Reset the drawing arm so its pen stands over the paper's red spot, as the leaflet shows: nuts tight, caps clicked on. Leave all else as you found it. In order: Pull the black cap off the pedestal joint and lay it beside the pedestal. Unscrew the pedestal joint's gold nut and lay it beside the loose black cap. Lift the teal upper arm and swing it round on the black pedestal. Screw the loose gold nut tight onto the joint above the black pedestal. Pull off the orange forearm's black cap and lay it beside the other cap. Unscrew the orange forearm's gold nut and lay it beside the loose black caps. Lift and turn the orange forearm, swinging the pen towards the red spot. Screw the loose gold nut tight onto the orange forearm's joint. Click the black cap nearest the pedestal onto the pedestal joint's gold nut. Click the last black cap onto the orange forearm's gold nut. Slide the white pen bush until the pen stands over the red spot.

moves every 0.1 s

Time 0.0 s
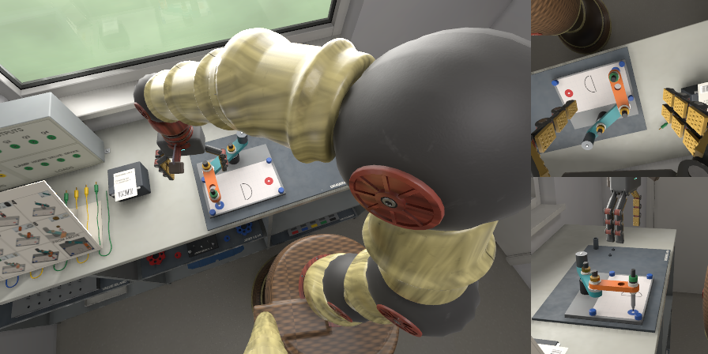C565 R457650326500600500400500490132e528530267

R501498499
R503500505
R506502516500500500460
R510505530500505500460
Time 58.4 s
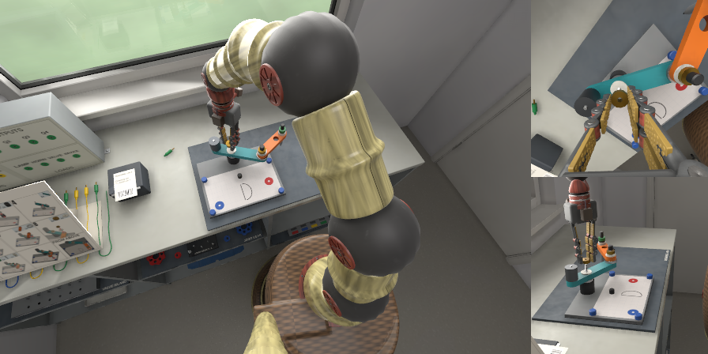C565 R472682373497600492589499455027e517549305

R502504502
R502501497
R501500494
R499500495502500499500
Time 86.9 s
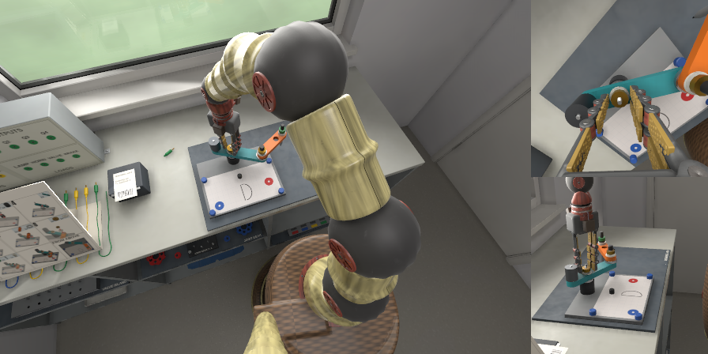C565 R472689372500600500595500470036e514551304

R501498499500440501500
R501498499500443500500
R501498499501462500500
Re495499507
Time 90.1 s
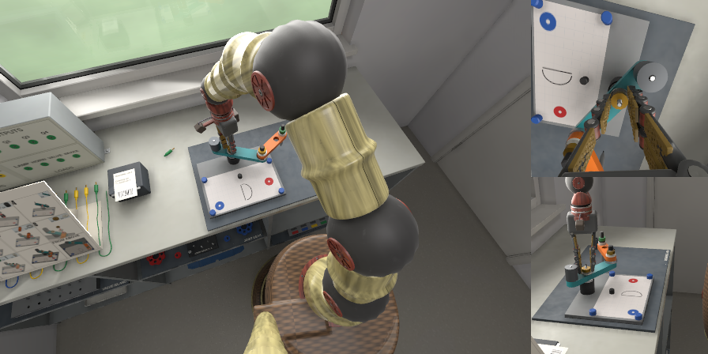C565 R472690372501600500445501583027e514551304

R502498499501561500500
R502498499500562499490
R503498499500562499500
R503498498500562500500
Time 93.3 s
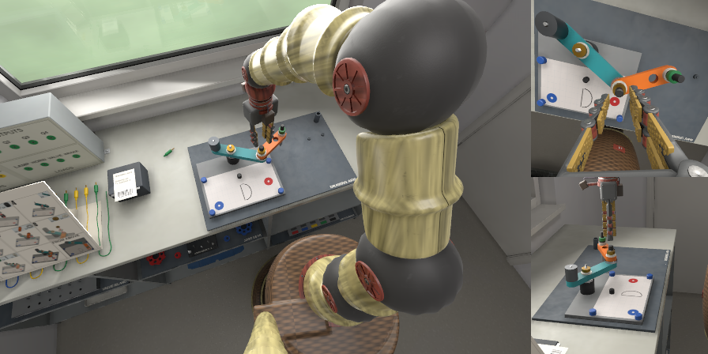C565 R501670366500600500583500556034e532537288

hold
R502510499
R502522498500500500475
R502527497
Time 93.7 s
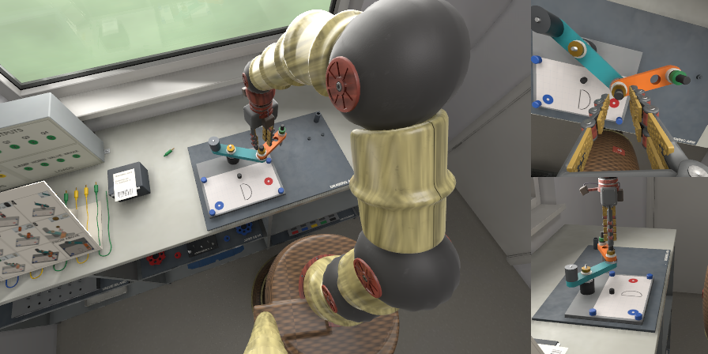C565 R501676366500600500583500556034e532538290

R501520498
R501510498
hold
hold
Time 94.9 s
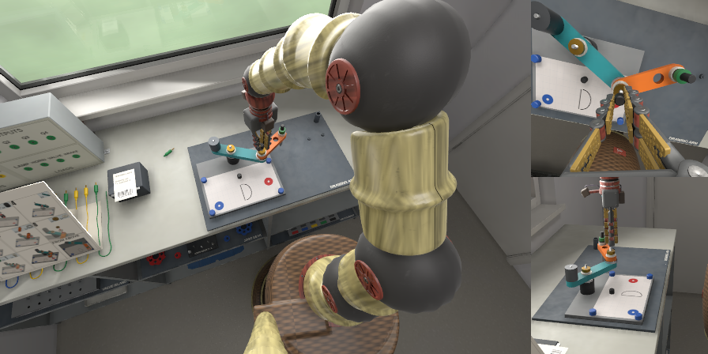C565 R500675364500600500583500556016e531538290

R486494471500495500500
R481499460500492500500
R479500455500490500500
R482504459499491500500
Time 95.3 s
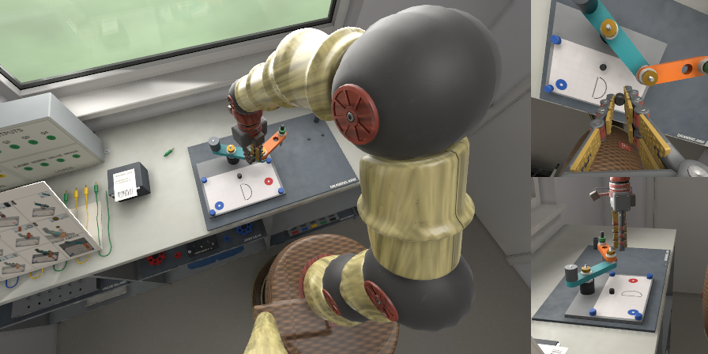C565 R492675349501600501576499565016e531535281

R486511468499493501500
R493525481499495501500
R497537491
R500548496
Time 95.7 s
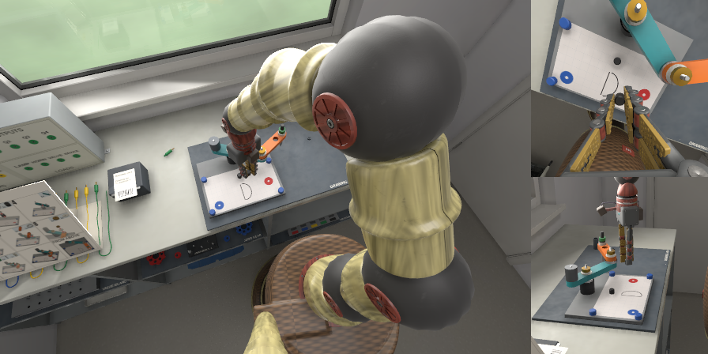C565 R489684343501600500572499569016e527537283

R501552498e476522534
R501549498e478523533
R501540499e481522527
R502529499e487519520
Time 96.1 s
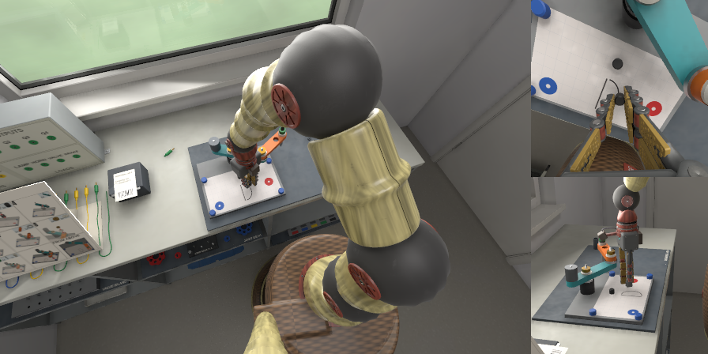C565 R489705342501600500572500569016e519546294

R502518499e491513514
R502508499e495508509
Re496505505
hold
hold
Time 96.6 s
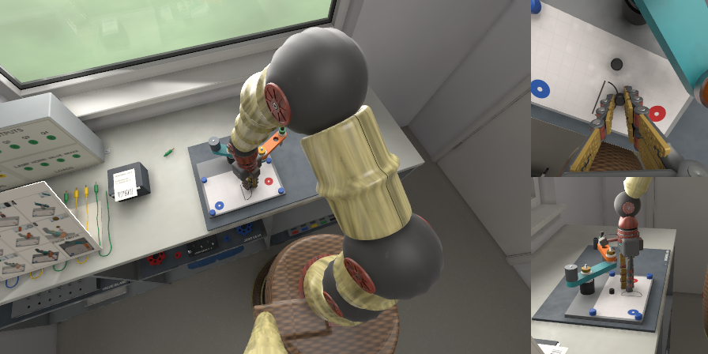C565 R489709342500600500572500569016e517549297

R500499499500500500515
R501499499500500500514
hold
hold
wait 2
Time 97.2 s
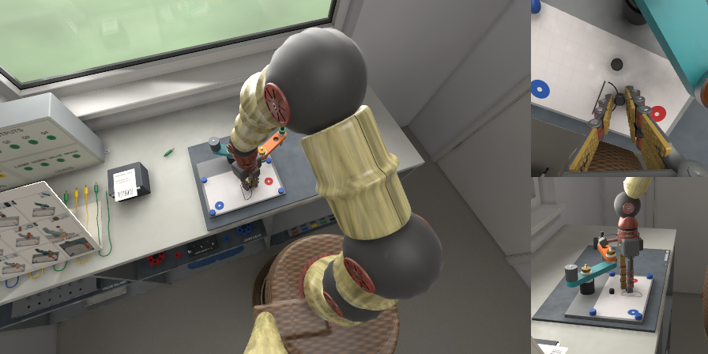C565 R489709342500600500572500569025e517549297

hold
hold
R501491499
R501479499
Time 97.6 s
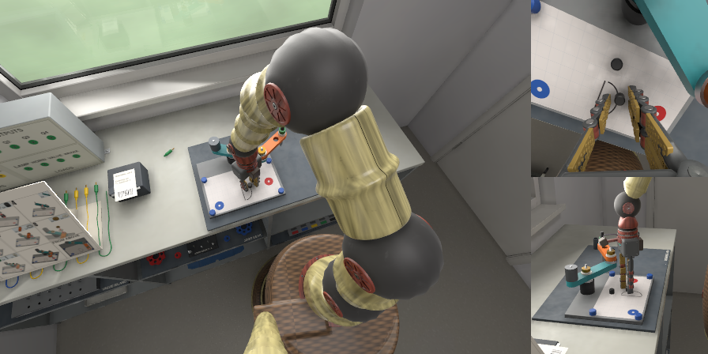C565 R489709342500600500572500569030e518548297

R500462500500500500509
R501449499
R501442500
R501443499
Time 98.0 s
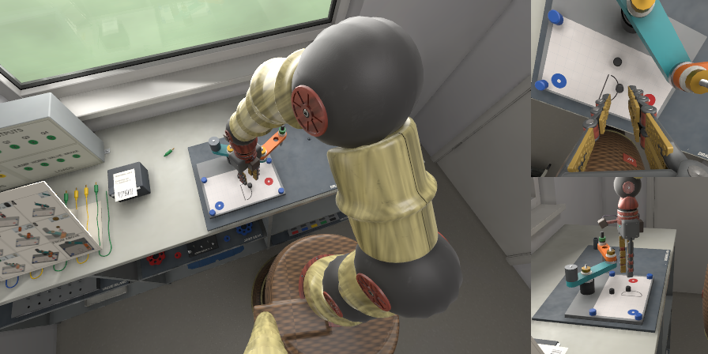C565 R489691342500600500572499569030e525540286

R502450502
R504461507499502500500
R509474518499504500500
R516486530499507500500
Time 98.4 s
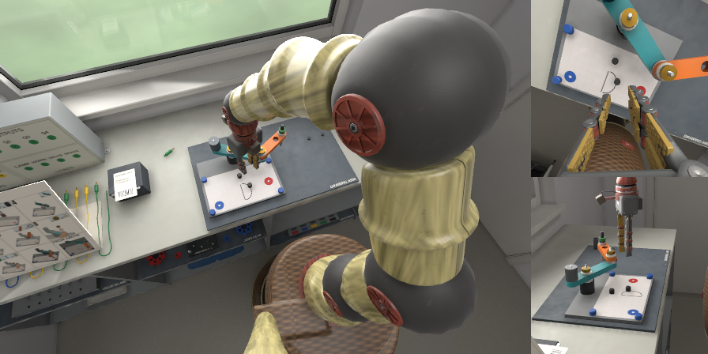C565 R490675345500600500574500567033e530534279

R521494539500509500500
R523498542500509500500
R520498537500507499500
R516498529501505499500
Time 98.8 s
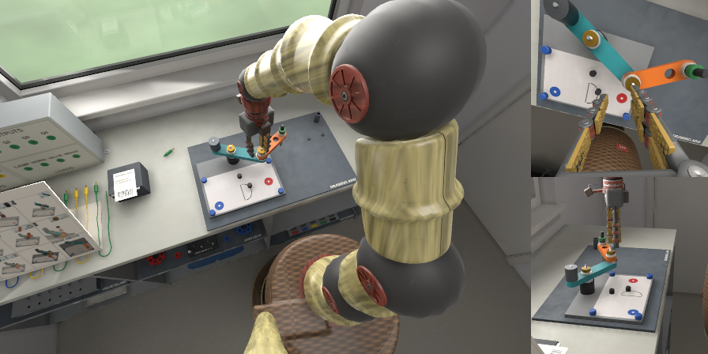C565 R498674359500600499581501559039e531537287

R511498518501503499500
hold
hold
hold
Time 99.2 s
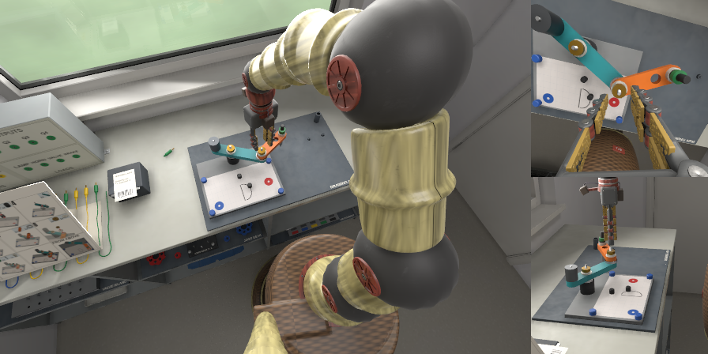C565 R501674365500600499583500556039e532538290

hold
R501511500
R501522500500500501480
R501527499
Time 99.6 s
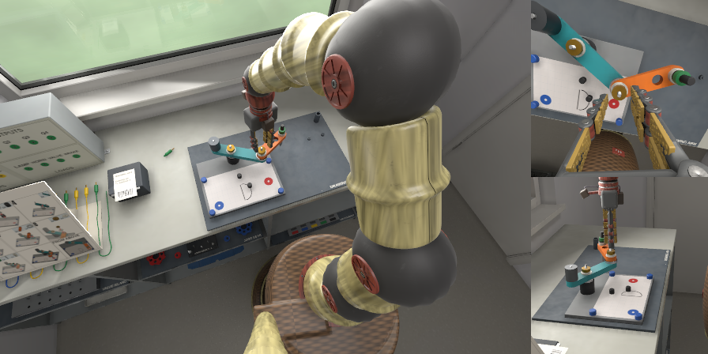C565 R501678366500600499583500556039e530539293

R501519500
R501510499501500500500
hold
hold
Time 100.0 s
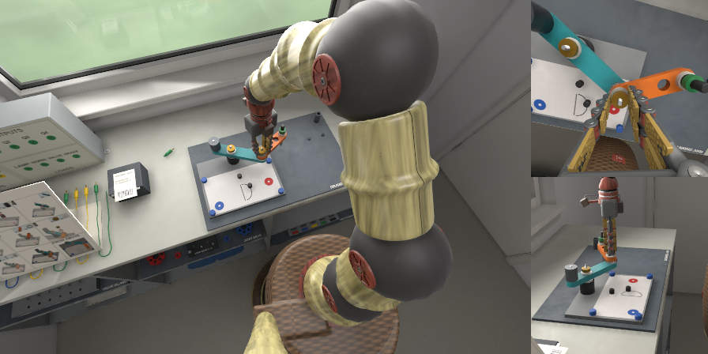C565 R501684365500600500583500556028e530541295

hold
hold
R502498499500478500500
R502498499500455500500
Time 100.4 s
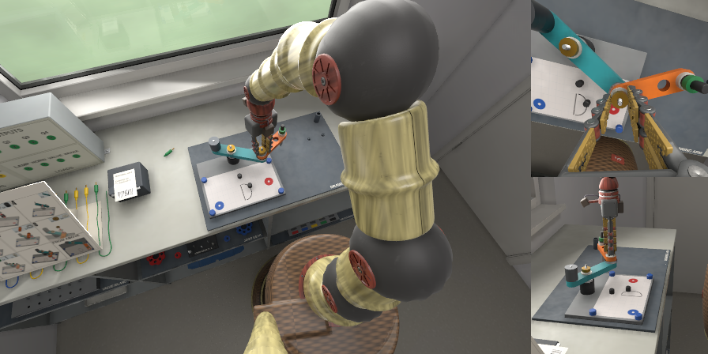C565 R501684365500600500578500563027e530541295

R502498499500442500500
R502498499500441500500
R502498499500441500500
R502498499500441500500
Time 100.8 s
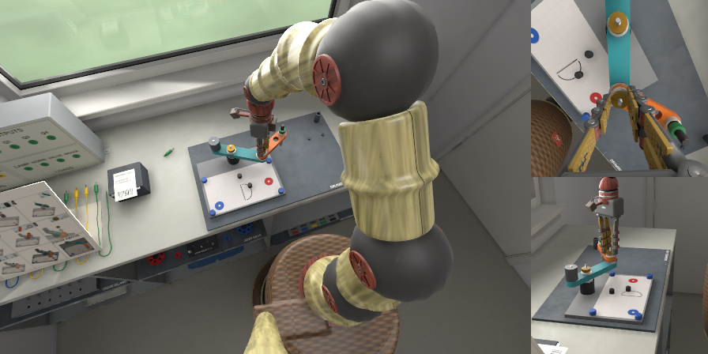C565 R501684365500600500509500600027e530541295

R502498499500441500500
R502498500500440500500
R502498500500440500500
R501498500500441501500
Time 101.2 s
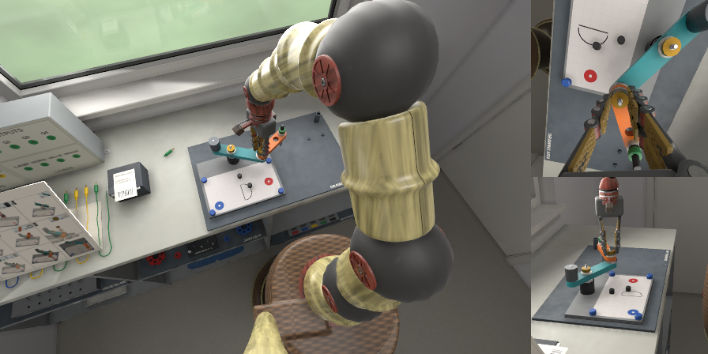C565 R501684365500600500442500581027e530541295

R501498500500441501500
R501498500500441501500
R501498499501441500500
R501498499501441501500
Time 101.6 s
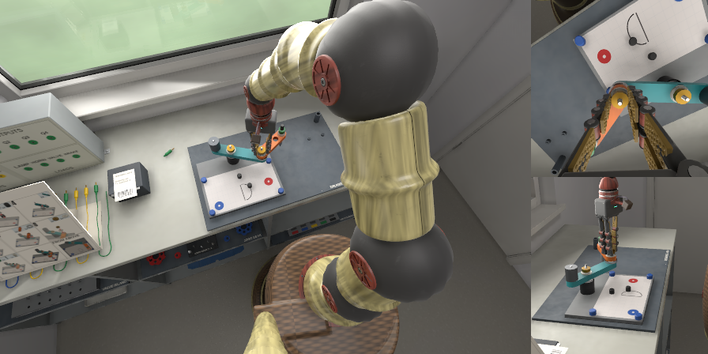C565 R501684365500600500400500503027e529541295

R501498499501441501500
R500498499500442501500
R500498499500442501500
R500498499500442500500
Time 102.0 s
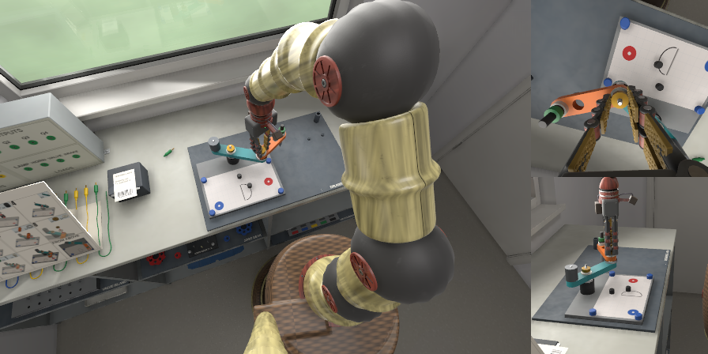C565 R501684365500600500422500438027e529541295

R500498499500441501500
R500498498500441501500
R500498498500441501500
R501498498500442500500
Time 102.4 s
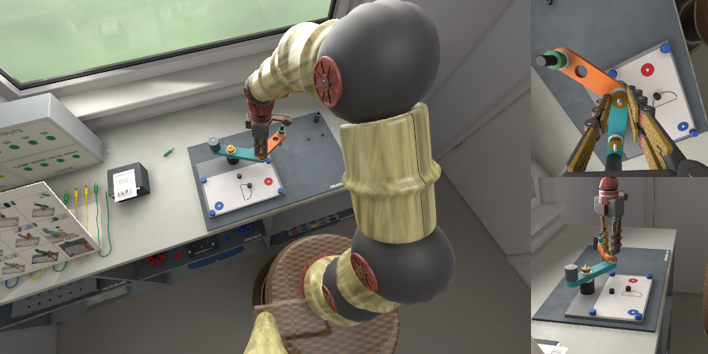C565 R501684365500600500502500400027e529541294

R501498498500442500500
R501498498500441500500
R501498498500441500500
R501498498500445500515
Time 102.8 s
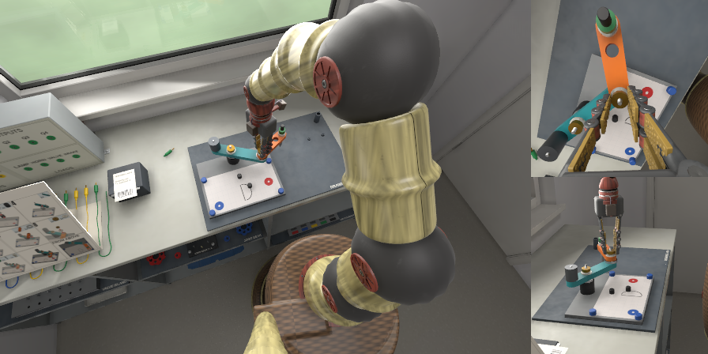C565 R501684365500600500574500432027e530541294

R501499498500464500509
hold
hold
R501498499500500500500
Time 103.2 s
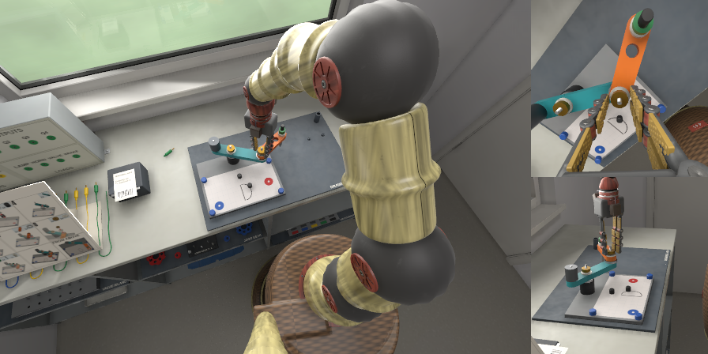C565 R501684365500600500591500459036e530542295

hold
R501498499500504500500
R502498499500523500500
R502498499500543500500
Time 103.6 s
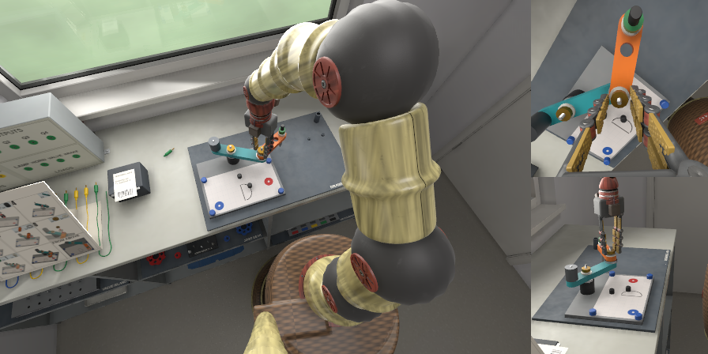C565 R501684365500600500586499449036e530542295

R501498499500556500500
R501499499500558500500
R501499499500558500500
R501499499500558500500
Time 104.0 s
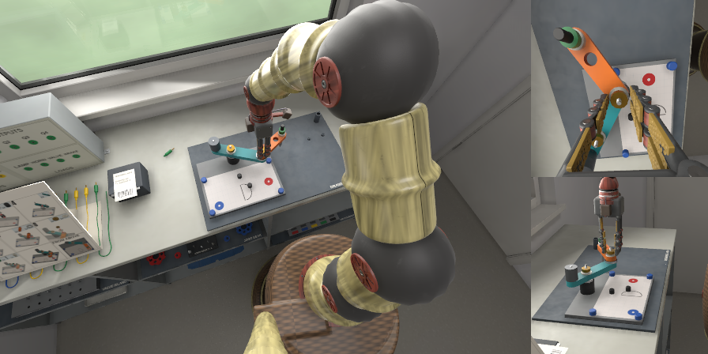C565 R501684365500600500515500401036e530542295

R501498499500559500500
R501498499500559500500
R501498499500559500500
R501498499500558500500
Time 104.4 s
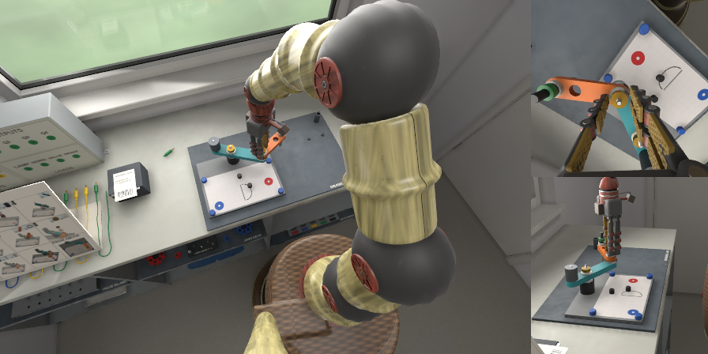C565 R501684365500600500439500421036e530542295

R502498499500558500500
R502499499500558500500
R501499499500559500500
R501498499500559500500
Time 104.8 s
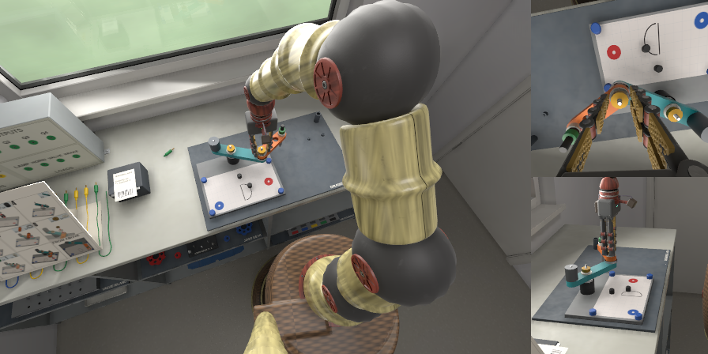C565 R501684365500600500401500490036e530542294

R501498499500559500500
R501498499500558500500
R501499499500558500500
R501498499500558500500
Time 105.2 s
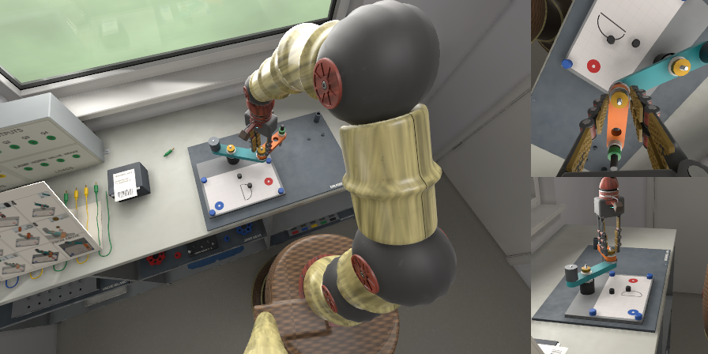C565 R501684365500600500424500565036e530542294

R501499499500559500500
R501498499500559500500
R501498499500558500500
R501498499500558500500
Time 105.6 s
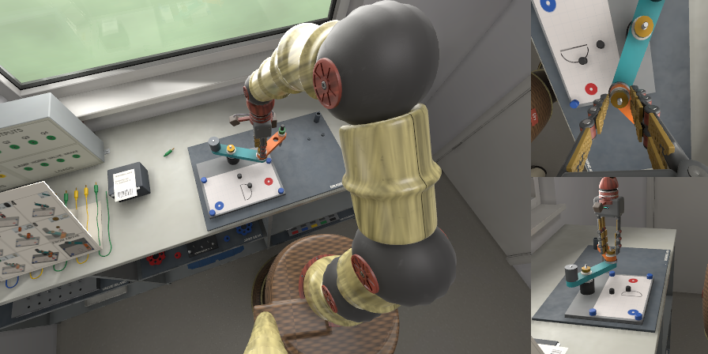C565 R501684365500600500485500599036e530542294

R501498499500558500500
R501499499500559500483
R501498499500559500500
R501499499500555500500
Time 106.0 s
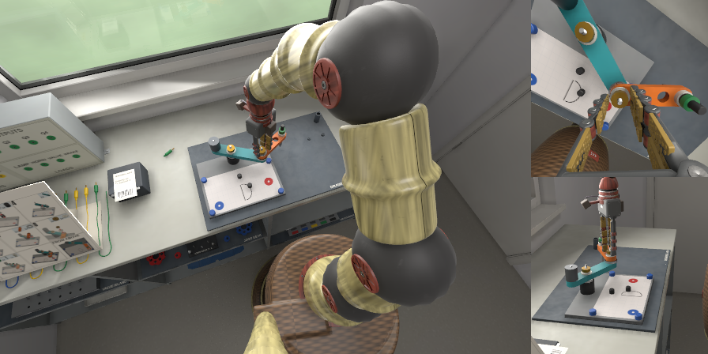C565 R501684365500600499569500573036e530542295

R501498499500536500500
hold
hold
R501498499
